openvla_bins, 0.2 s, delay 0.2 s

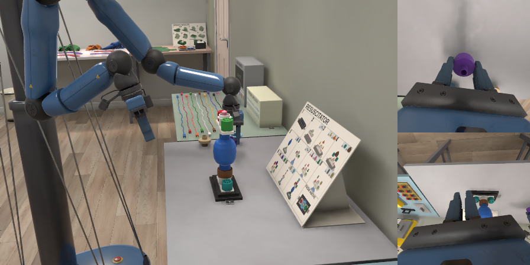R -146 10 1178, 35 91 21, -18 -15 97, 12. L 130 34 1614, 3 94 33, -100 1 5, 43. Base. Camera 623, -3 -94 -33

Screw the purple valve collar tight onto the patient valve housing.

128 128 128 128 128 128 33 126 118 106 128 121 125 91 128 128 128
